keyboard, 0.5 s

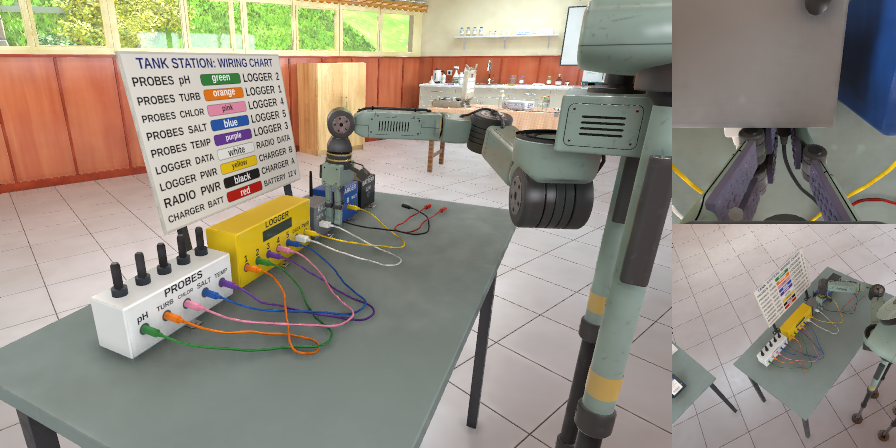R -1 385 1136, -5 100 3, 47 -1 88, 12. Base. Camera 436, 0 34 94, 100 0 0

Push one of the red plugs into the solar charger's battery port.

> z14
